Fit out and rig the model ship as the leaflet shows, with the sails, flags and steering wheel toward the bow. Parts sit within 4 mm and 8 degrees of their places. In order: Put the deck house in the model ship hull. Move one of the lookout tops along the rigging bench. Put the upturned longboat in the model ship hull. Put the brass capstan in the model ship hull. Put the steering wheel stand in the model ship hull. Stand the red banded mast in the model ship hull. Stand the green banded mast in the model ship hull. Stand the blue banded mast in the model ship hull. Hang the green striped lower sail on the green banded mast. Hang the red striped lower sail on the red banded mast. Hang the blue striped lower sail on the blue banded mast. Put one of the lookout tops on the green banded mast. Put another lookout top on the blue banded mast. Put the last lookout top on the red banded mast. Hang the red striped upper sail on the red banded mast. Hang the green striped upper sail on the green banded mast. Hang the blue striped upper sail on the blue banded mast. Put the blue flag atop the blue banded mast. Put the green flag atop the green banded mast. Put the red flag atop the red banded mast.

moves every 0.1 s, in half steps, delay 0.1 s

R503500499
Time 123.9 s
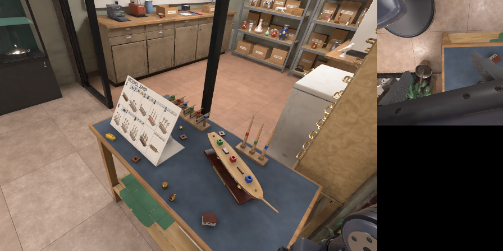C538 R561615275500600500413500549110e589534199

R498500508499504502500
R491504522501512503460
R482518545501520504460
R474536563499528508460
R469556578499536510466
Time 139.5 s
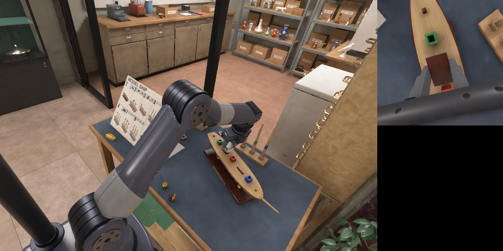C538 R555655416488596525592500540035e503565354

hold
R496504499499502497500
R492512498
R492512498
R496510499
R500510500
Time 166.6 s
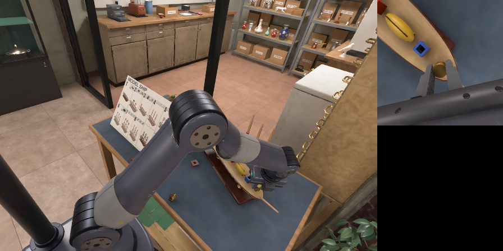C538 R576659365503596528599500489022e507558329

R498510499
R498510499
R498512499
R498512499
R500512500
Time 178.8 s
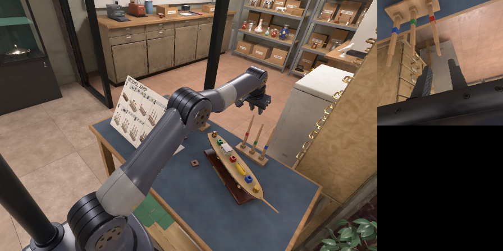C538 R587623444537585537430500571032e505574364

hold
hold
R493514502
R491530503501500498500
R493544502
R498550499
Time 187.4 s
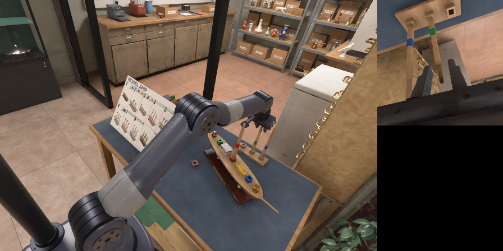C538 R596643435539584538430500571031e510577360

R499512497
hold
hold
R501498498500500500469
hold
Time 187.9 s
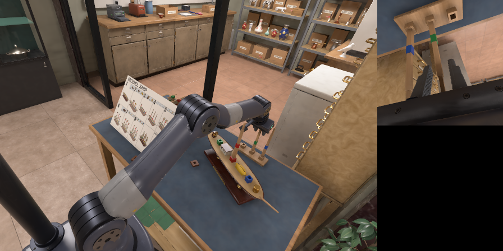C538 R596647435539584538430500571031e511578361

R499498497
hold
hold
hold
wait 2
R498478499
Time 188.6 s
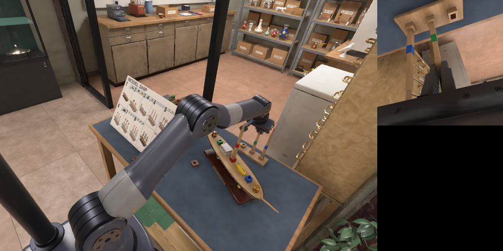C538 R596647435539584538430500571008e511578361

R498454499
R501426498
R497412497
R474406496500506500500
R447414494500512500500
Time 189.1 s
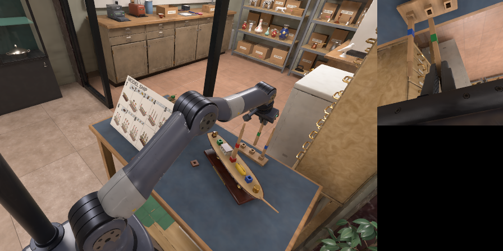C538 R595630435539584538430500572008e509575359

R415430490497518501500
R394452485497524501500
R379468485499528502500
R380482483499528502500
R389496486499526502500
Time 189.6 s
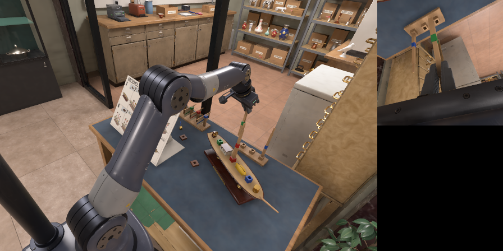C538 R569616432545584529447499585008e490556353

R401508487499522502500
R432516489500516500500
R463520492500510500500
R482514496
hold
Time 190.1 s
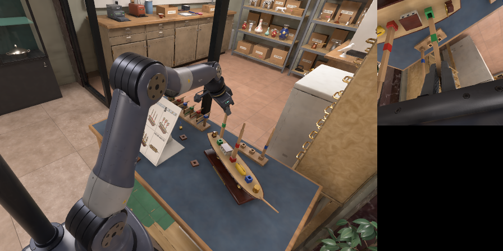C538 R550620429549585522460499592008e477549349

hold
hold
R501508496501500498500
R502516494
R501516496501498498500
R501514496
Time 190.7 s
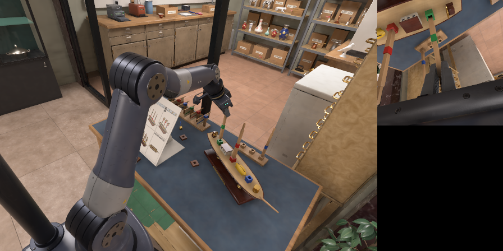C538 R550622429549584522460500592008e477549349

R501512498
R501512498
R501518498
R499522497
R501522498
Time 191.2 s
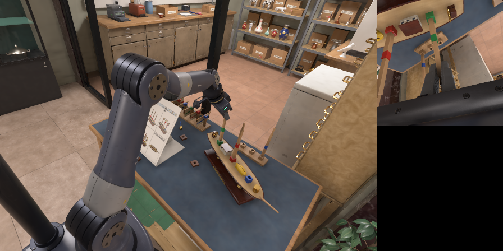C538 R550626429550584522460500591008e477549350

R501518498
hold
R501504498
hold
hold
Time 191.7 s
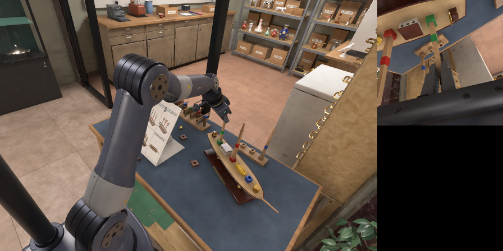C538 R550630429550584522460500591008e478550351

hold
hold
hold
hold
R501504498500502500517
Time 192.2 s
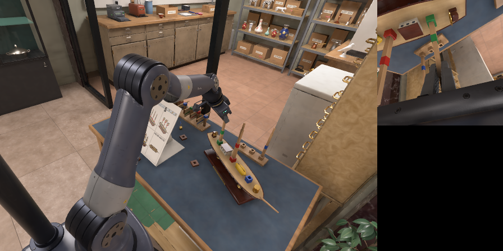C538 R550630429550584522460500591008e478550351

hold
hold
hold
hold
hold
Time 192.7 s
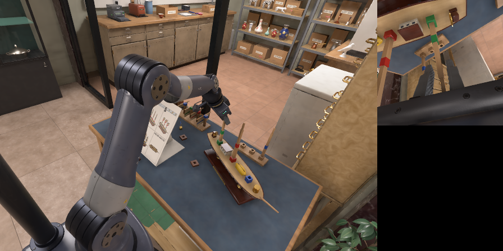C538 R550630429550584522460500592025e478550351

R499486497
R499466497
R499440497
R499420497
R505418497500498500500
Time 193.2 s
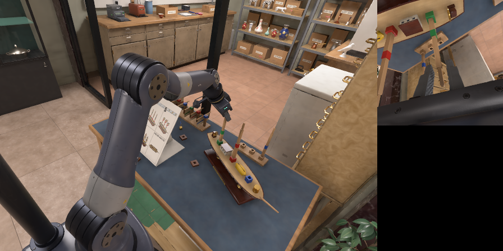C538 R550623429550584522460500592025e477549350

R516436497500496500500
R544464495500492500506
R578488493499486502500
R606508492497480501500
R621518490497478501500
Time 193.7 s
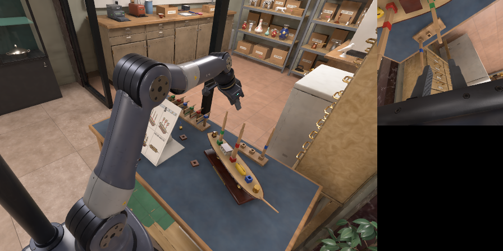C538 R559610428548584525454500589031e480550349

R626526487500478500500
R626534487502476501500
R617538489502478501500
R606540490500480500500
R580538492501484498500
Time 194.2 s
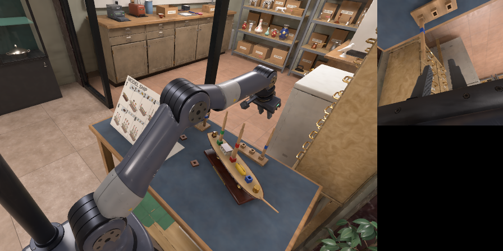C538 R593618426540585533437500577031e504566354

R551534493501490498500
R524520497501496498500
R509508499501498498500
hold
hold
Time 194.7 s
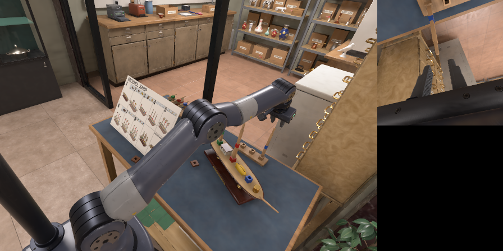C538 R606625425538585537430500572031e515578356

hold
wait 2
R496498499
hold
R498496499
hold
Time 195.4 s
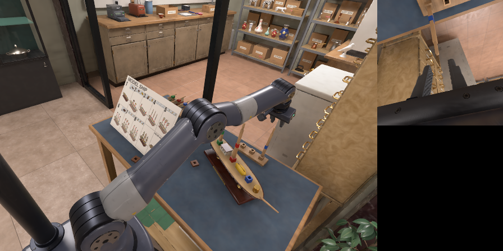C538 R606625425538585537430500572031e514578356

hold
R498518499503500499500
R500536500503498499500
R500548500
R501554498
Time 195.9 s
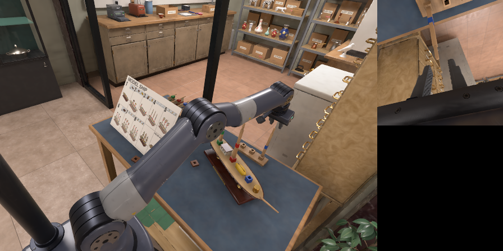C538 R606629426538584538430500571031e514578355

R499554497
R499550497
R498538499
R498526499
R499512497
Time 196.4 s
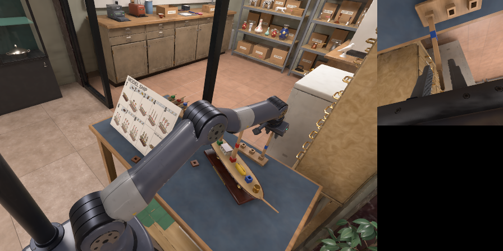C538 R606643426538584538429500571031e516580356

R499504497
hold
R498496499501500498469
hold
hold
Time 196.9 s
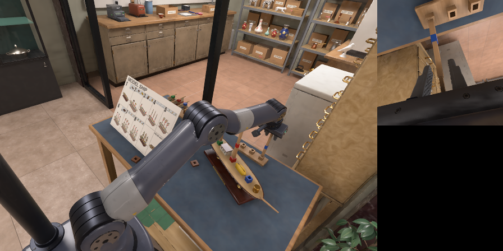C538 R606644426538584538430500571031e516580356

hold
hold
hold
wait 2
R499480497
R499456497
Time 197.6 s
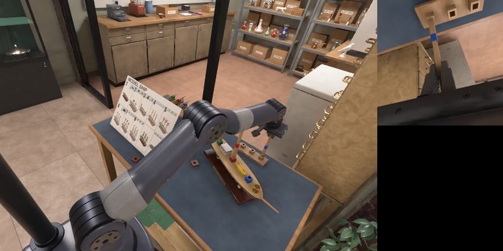C538 R606644426539584538429500571008e515579356

R496426492500502500500
R490408484
R477398466499506502500
R463402444499512502500
R449414423499518502500
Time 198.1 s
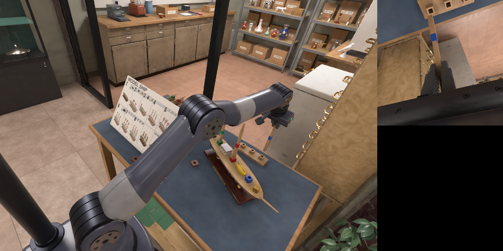C538 R603625422539584537431500573008e511572353

R442434412499520502500
R436452404499520502500
R432466399497522501500
R432482397497522501500
R432498397500522500500
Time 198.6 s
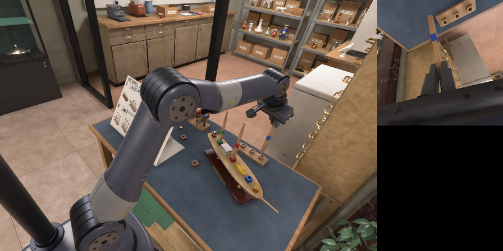C538 R587609398544585529446500584008e491550337

R441520410500520500500
R452536428497516501500
R470540455499510502500
R486534479500504500500
R496522492
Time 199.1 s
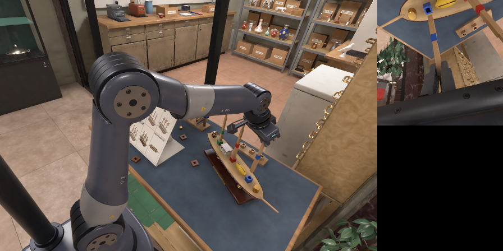C538 R573615377548585522460500591008e475541325

hold
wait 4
R500500500
hold
hold
hold
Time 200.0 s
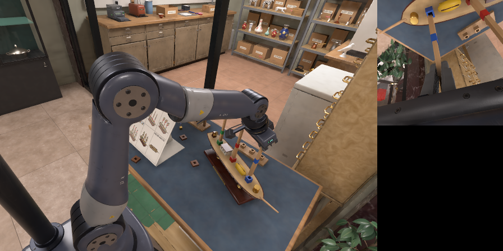C538 R573618376548585521460500592008e475541325

R500508500501502498500
R502516501501502496500
R502516501
R501514498
R499514497
R498514499
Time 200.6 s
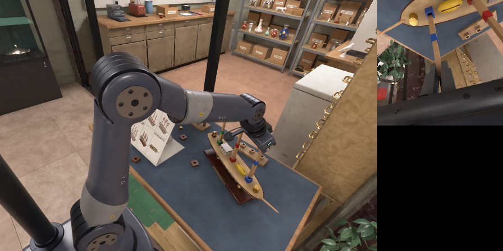C538 R573621376550584521461500592008e476542326

R500518500
R500524500
R501524498
R501516498
R501508498
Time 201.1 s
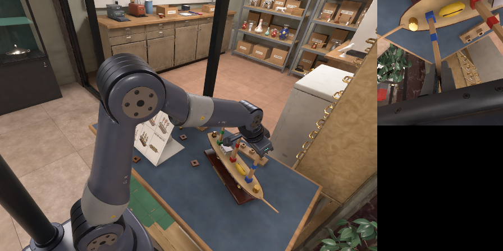C538 R573627376550584521461500592008e478542327

hold
hold
R500504500500502500517
hold
hold
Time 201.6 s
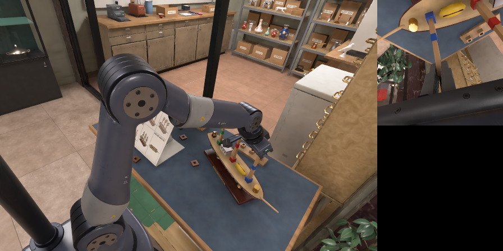C538 R573628376550584521461500592012e478542327

hold
hold
hold
R499488497
R499472497
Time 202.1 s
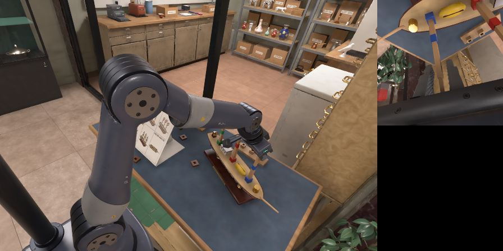C538 R573628376550584521461500592025e479542327

R498452499
R500430500
R498418499
R499416497
R499430497500500500515
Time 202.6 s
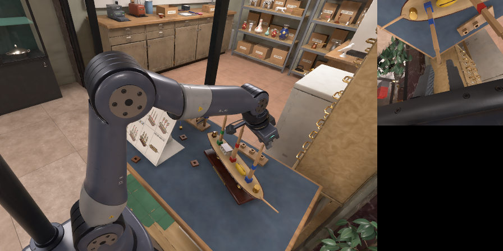C538 R573611376550584521461500592025e474541325

R501448498
R500470500
R500488500
hold
R501500498
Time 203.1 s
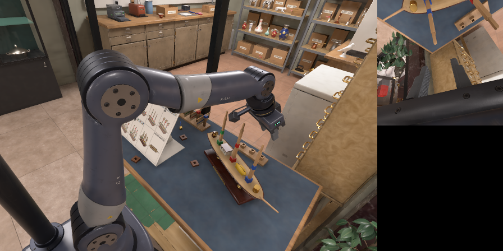C538 R573602376550584521462500592040e472540324

hold
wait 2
R498496499
R498486499e500488500
R500472500e500474500
R501462498e500462500
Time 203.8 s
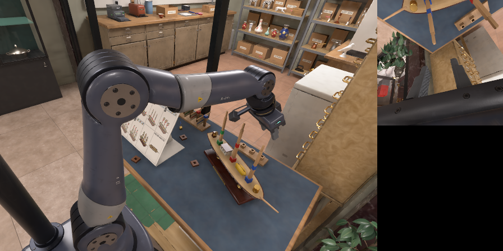C538 R573600376550584521462500592040e472539324

R501452498e500458500
R499448497e498458499
R498454499e500460500
R500458500e500460500
R500460500e502460501
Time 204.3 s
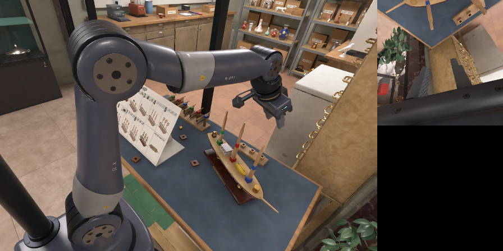C538 R573588376550584521462500592040e472528324

R501460498e500460500
R499460497e500460500
R499462497e500460500
R500460500e500460500
R500458500e500460500
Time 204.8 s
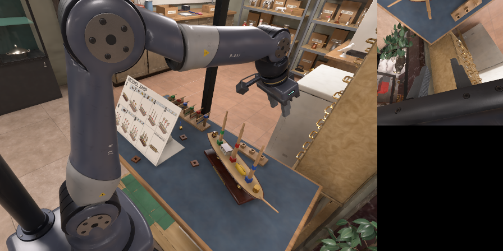C538 R573577376550584521462500592040e472517324

R501458498e500460500
R499462497e500460500
R499472497e502460501
R500486500e502474501
hold
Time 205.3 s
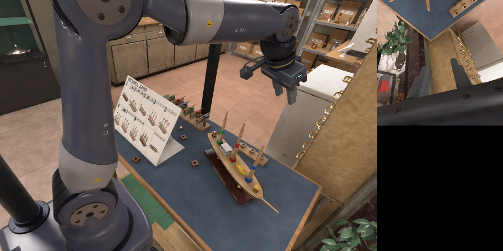C538 R573567376550584521462500592040e472507324

hold
hold
hold
R499498497
B499502499
B498505497
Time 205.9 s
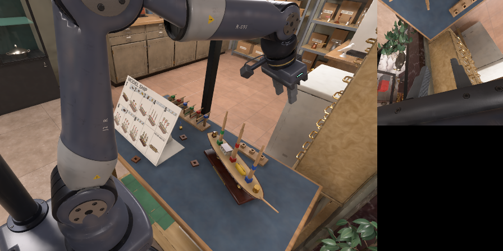C538 R573567376550584521462500592040e472506324

B497510495
B495516492
B493521489
B492525487
B491530485
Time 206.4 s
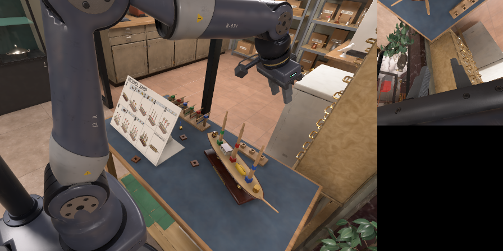C538 R569567376551584520464500593040e466506326

B490534483
B488539480
B487543478
B486547475
B485550474
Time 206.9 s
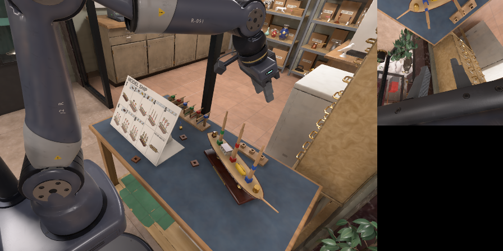C538 R556567377552584516470500596040e450506334

B484553472
B483557471
B482561469
B481563468
B481565466
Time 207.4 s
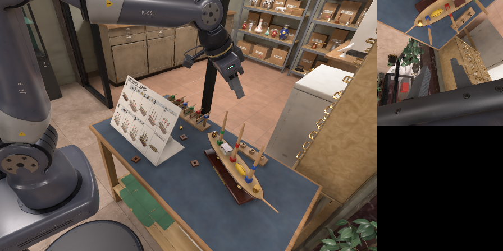C538 R536567379554584511481500598040e426506348

B481567465
B480569464
B480569464
B479570464
B479571464
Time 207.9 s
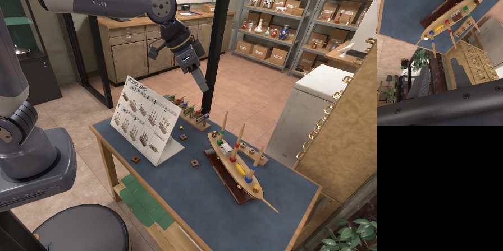C538 R512567385554584503494500600040e399506369

B479571464
B480572463
B480570464
B480571463
B480569464
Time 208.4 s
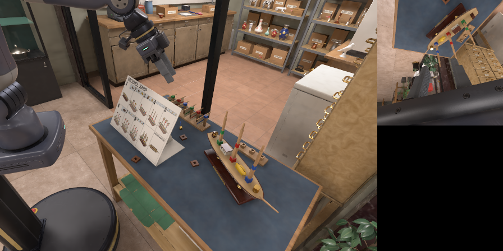C538 R488567395554584496508500600040e374505395

B480567465
B481564467
B482563468
B482560469
B482558470
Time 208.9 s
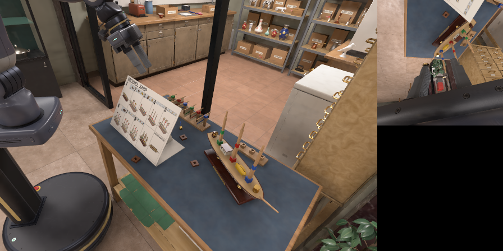C538 R467567407553584489521500598040e354505422

B484554472
B485552473
B486548475
B486544478
B488539480
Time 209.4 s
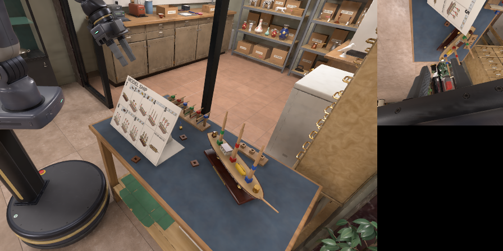C538 R452567419552584483531500595040e341506445

B489535482
B491530484
B492526486
B493521489
B495517492
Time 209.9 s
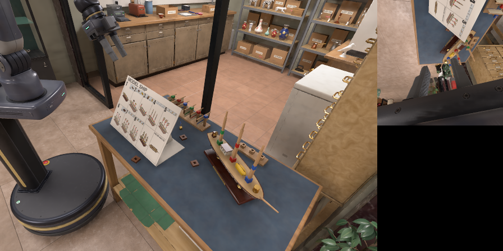C538 R442567427551584480537500593040e333505461

B496512494
B498507496
B499503496
B500508485
B501517468
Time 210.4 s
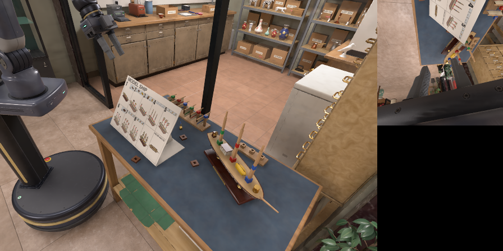C538 R440567430550584478540500592040e331505466

B501527452
B501532443
B502533441
B502528448
B501521459
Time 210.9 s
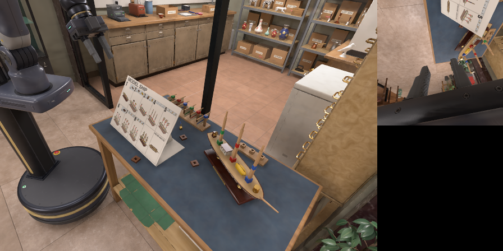C538 R431567419546584470555500584040e331506473

B500512476
B500505492
B501506497
B503513494
B505522489
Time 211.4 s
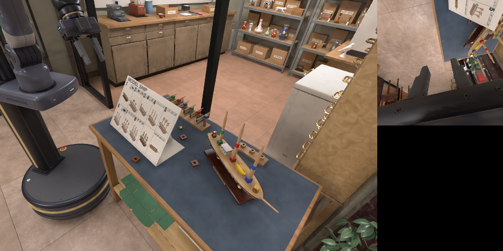C538 R427567414543584466562500579040e331505477

B506530485
B507536482
B509542478
B510547475
B512553472
